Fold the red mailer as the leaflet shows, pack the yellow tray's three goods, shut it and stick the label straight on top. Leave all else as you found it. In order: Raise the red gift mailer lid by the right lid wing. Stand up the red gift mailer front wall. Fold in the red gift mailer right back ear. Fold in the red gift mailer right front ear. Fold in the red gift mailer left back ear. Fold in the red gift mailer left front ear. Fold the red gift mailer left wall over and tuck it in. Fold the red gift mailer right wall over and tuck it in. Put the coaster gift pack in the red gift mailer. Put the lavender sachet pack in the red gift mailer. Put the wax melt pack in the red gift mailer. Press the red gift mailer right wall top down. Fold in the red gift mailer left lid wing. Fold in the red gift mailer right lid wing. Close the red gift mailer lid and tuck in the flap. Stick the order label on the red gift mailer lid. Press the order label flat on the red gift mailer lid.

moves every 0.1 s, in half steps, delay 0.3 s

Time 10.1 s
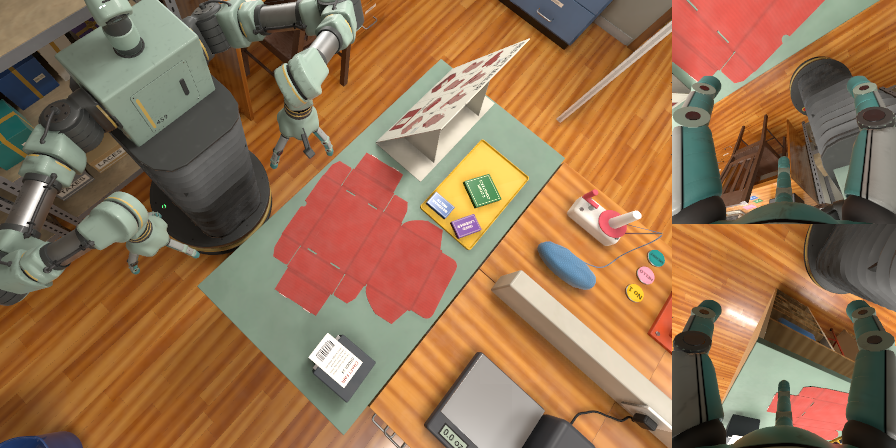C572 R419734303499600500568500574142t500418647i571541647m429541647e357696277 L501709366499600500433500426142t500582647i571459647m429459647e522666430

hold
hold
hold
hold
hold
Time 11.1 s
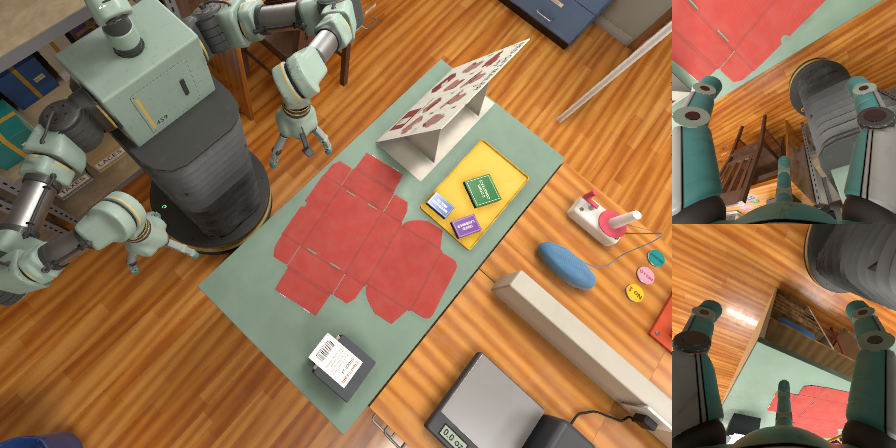C572 R421733302503600500569499572139t500422647i567539647m433539647e359696277 L500708365500600498440498420139t500577647i567461647m433461647e523667431

R598484490495514479500t500505500i490494500m510494500 L540506500483424506500t500495500i490505500m510506500
R599484488493514479500t500505500i489494500m511494500 L538506499483424504500t500495500i491505500m509505500
R599488488495512479500t500506500i489494500m511494500 L538506499483424504500t500494500i491506500m510505500
R599492486495512479500t500508500i490494500m510494500 L538506499485424504500t500493500i490506500m510506500
R599496486495512479500t500508500i490494500m510494500 L540508500483424506500t500492500i490506500m510506500
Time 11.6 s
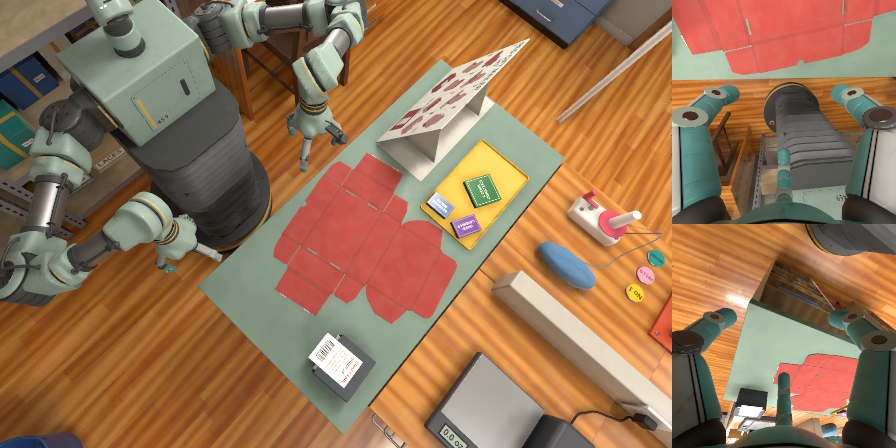C572 R443730300516599495575491565105t500436647i551529647m449529647e373696277 L510710365500599486490486402106t500564647i552470647m448470647e527674437

R599498484495512479500t500509500i490494500m510494500 L540510500485426508500t500492500i490506500m510506500
R599502484495512479500t500509500i491495500m509495500 L540510500483426508500t500492500i490506500m510506500
R597506484497512479500t500509500i496497500m504497500 L541512498482426510500t500492500i496502500m505503500
R598510482497512479500t500512500i497498500m503498500 L541514498482426510500t500491500i496502500m504502500
R596514481497512479500t500502500i496498499m504498499 L543516496482426512500t500488500e511544508
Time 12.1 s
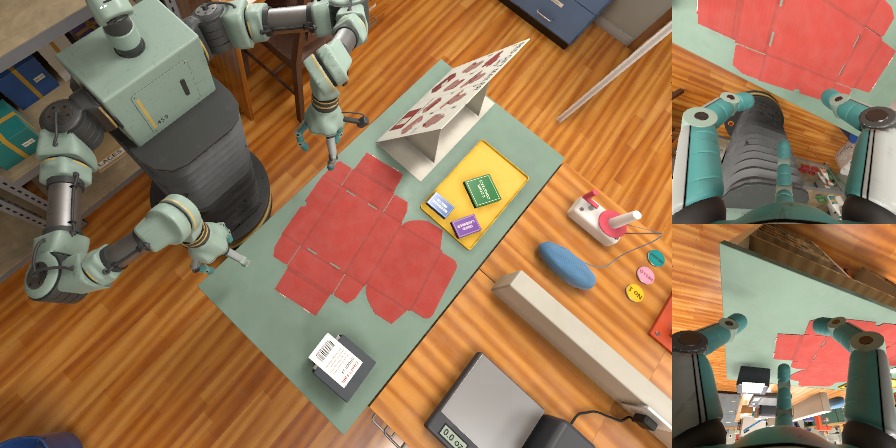C572 R464730296529595490578482559074t500449646i536521647m464521647e386699278 L518712364506597477542476412076t500552647i537479647m463479647e529680442

R596518479497512481500t500512498i482490495m518490495 L543518496482426514500t500493499i488507497m512507497
R594520481497512481500t500505500i499500500m501500500 L543520494480426515500t500497500i499501500m501501500
R594522479497510481500t500513498i489494497m511494497 L545524494480426515500t500498500i501499500
R594524479497510479500t500499501i509505502m492505502 L545524494477428517500
R594526479499510480500i507504502 L545526494477428517500
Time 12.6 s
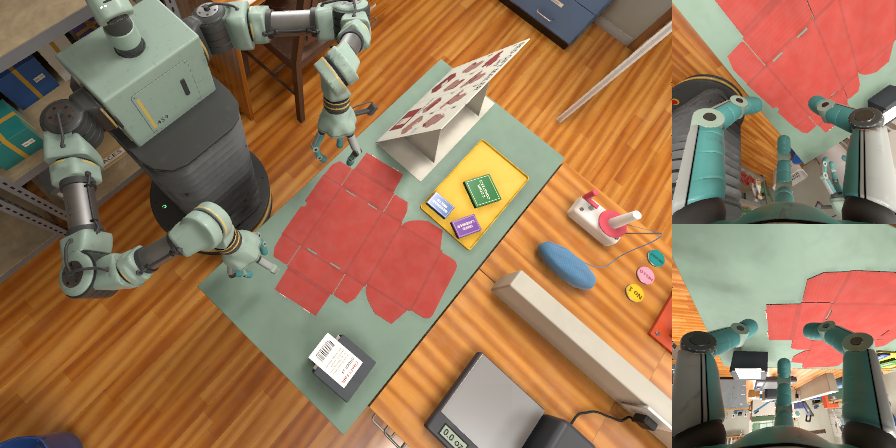C572 R483733293539591486580474554048t500461646i525515644m475515644e396703281 L527716363512595470578473444055t500540647i529483646m471483646e531687444

R592528479499510480500m491505502 L546528492477428519500m499499500
R592530479499510482500 L548532491477430521500
R592530477499510482500e556528532 L548534491475430523500
R592530477499510482500e556522534 L548536491473432522500
R590530477499508482500 L548536491471432522500
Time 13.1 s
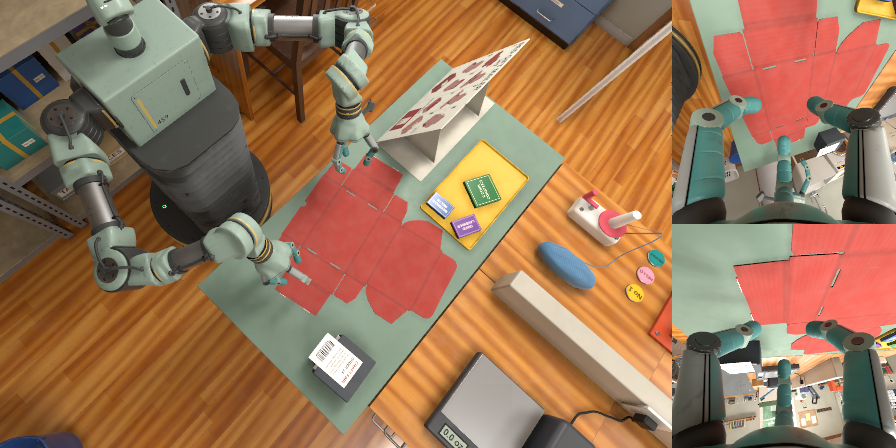C572 R505739288550584482580463547059t500462647i532519647m468519646e410713287 L538722361518591462598481500059t500538647i532481646m467481647e532698447

R588530476499508482500 L548538491470432524500
R576528477498506486500 L548540489470432524500
R562526477 L548540489470434526500
R548524475 L548542489468434524500
R542522474498502498500e544490535 L548540489468434524500
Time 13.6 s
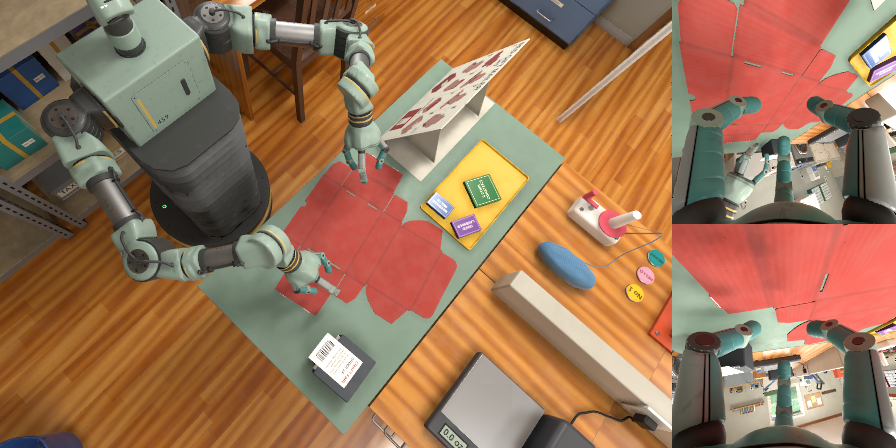C572 R524746283559578478578454543060t500462647i532519647m467519646e421717294 L549730359523586454587502548060t500538647i533481646m467481647e533710449

R540522473 L546542486468434524500
R538520475 L546542486468434526500e491554493
R525514481 L551544485468434526500e491544491
L557546484468436524500e493534491
R500498498 L563544481475448519500
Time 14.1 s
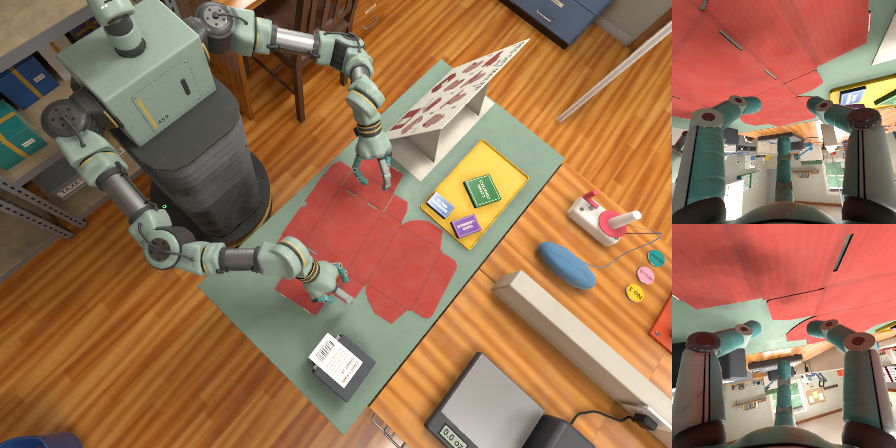C572 R534751277560577477577453542060t500462647i532519647m467519646e430716301 L559739356532580448554530579060t500538647i533481646m467481647e531723449

L566544479482464512500
L570540478491480507500
R496498501 L568538477
R496506501 L549534485
R496514501 L523528491
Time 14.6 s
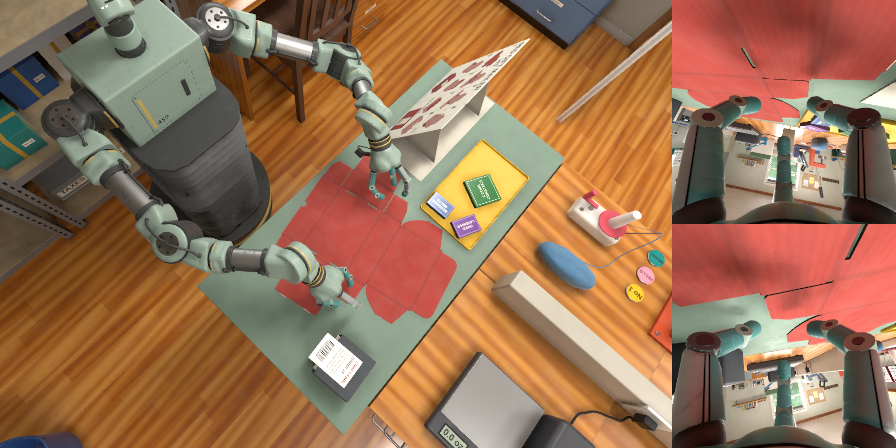C572 R536752276560577477577453542060t500462647i532519647m467519646e432716303 L571748353539576448522548585060t500538647i533481646m467481647e530728447

R496522501 L504524499
R496522501 L498520500
R496516501 L498514502
hold
L496504499
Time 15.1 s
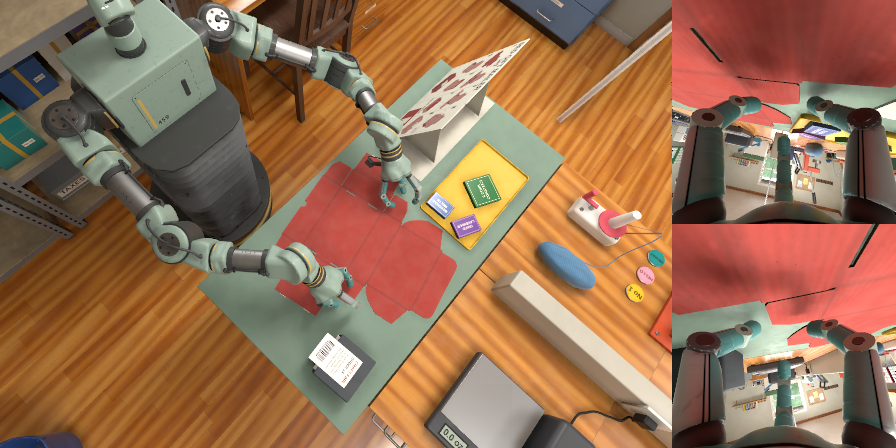C572 R536755276560577477577453542060t500462647i532519647m467519646e432718304 L579755350539576448519549585060t500538647i533481646m467481647e529732443

Lt500502500
Lt500503500
Rt500498501
R495500507t500497501 L490502499t500504501
R491500517 L480502497
R486500526 L472500498
R483500534 L466500499t500504501
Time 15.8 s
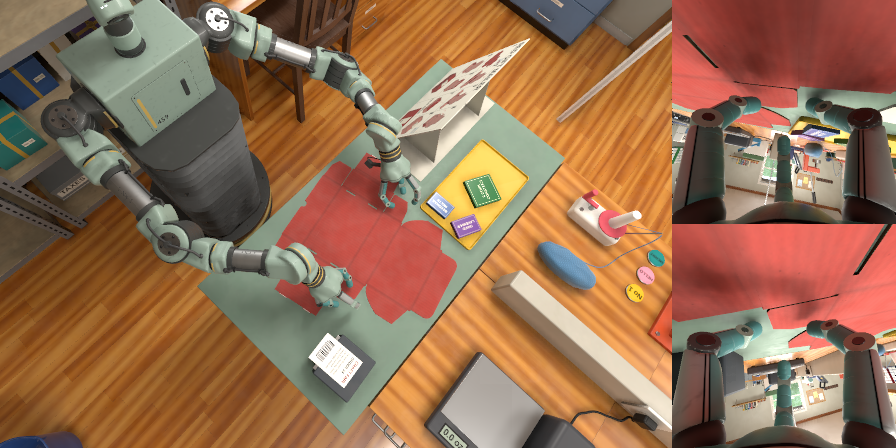C572 R536756276560577476577453543059t500464646i532519647m467519646e432719304 L580756350540575448519548585058t500536646i533481646m467481647e529733443

R469498534504496501500t500497501 L460500500501504504500
R449500529507492505500 L449500503503514508500t500504501
R428500522513486508500t500497500 L441500504506522513500
R417500518515484510500 L437500503508526517500t500504501
R413500516517482510500 L436500499510528518500
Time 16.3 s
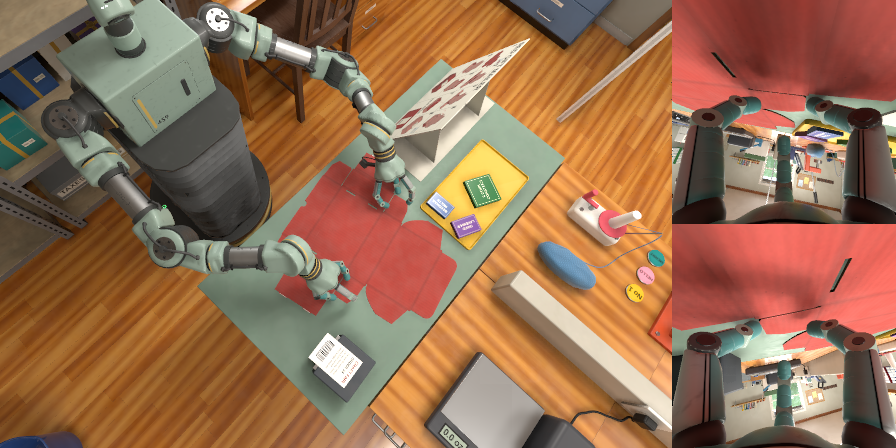C572 R533756281560577477577453543059t500463647i532519647m467519646e429720301 L575756350539576448520548585059t500537646i533481646m467481647e529733444

R413498514517482510500t500496501 L436500497510528518500
R412500510517482510500 L434502495510530518500t500504501
R410500507514482512500 L432502494509530520500
R408500507514480512500 L428502492509530520500t500504501
R406500505514480512500 L427502489509530520500
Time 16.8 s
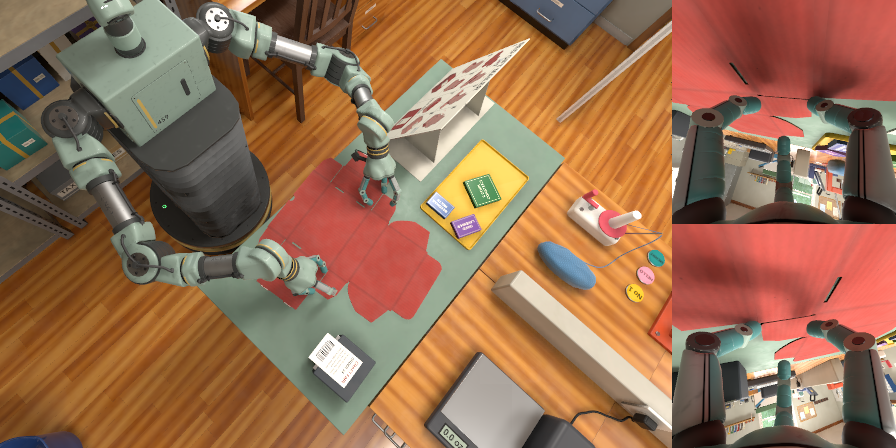C572 R518756285556582492575453547060t500462646i532519647m467519646e416721292 L562756350522582447531546583060t500538647i533481646m467481647e529731445

R404500504517480510500 L425502487510530518500
R403500502517482510500 L423502485510530518500t500503501
R403500500517482510500 L422502483510530518500
R401500498514482512500 L420502480509528520500
R409500497513484510500 L426502481508524517500t500502501
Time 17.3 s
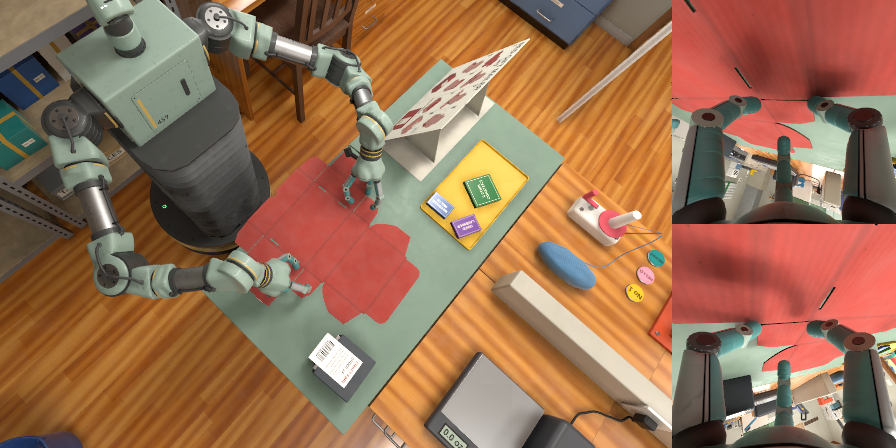C572 R499756287550586507572454552059t500462647i532519647m467519646e402721284 L549756348501587450542545579060t500539647i533481646m467481647e530729442

R428500498 L439502485
R452500499t500496500 L459502490
hold
Lt500502500
hold
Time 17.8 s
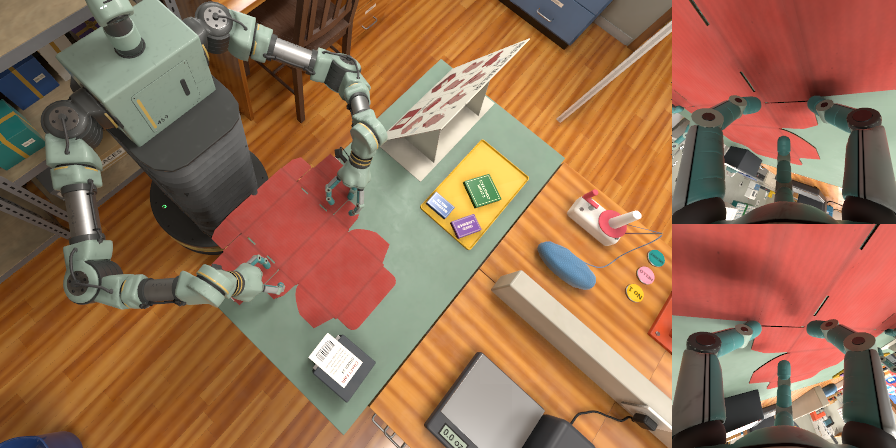C572 R481756287543588519569454556059t500462647i532519647m467519646e388721280 L535755345485588456550546574060t500539647i533481646m467481647e530727436

hold
R497462479503502496500t500493501i503501500m498501500 L476478515500506502500t500491500i493504500m508505500
R500430460508506489500 L454458528501510504500t500488500i490506500m511506500
R511422441516514474500t500496501 L417454532499516506500t500487500i490506500m511507500
R522444443526520461500t500502500 L385470530501518508500t500503500i490506500m511507500
R530478444533524452500t500504499 L361488526501520510500i490506500m510506500
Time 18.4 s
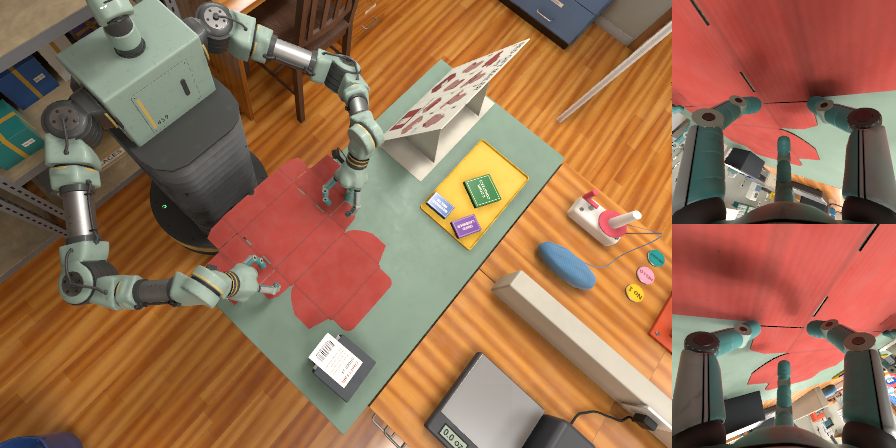C572 R479754285543588520569453555064t500458647i534519647m467520646e385719279 L531755345483588456551546573052t500534647i529483647m471483647e530727437

R536496445536526449500 L353498523501522510500t500490497i492505497m509505496
R538504447536526449500 L351498521501522510500t500494500i498501500m504502500
R540504449534526448500 L351498523501522510500t500488500i498501500m501500500
R539504451534526446500 L349498523501522510500t500496498i493504497m507504497
R539506451534528446500 L355502524501522510500t500482491i477514486m523513485
